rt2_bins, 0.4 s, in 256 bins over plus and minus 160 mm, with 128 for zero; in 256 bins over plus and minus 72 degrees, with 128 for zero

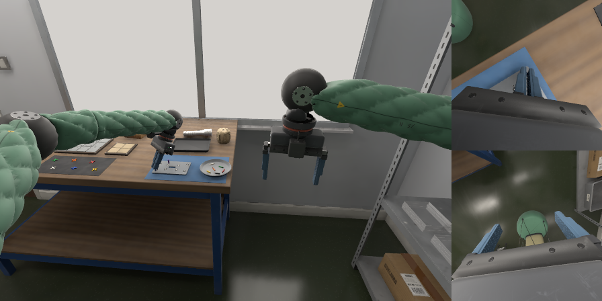R 639 -49 231, 0 0 -100, 0 -100 0, 110. L 911 471 32, -40 31 -86, 61 79 0, 4. Camera 155 19 552, 86 17 -47, 19 -98 0

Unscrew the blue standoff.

0 128 128 128 128 128 128 0 128 128 128 128 128 128 210
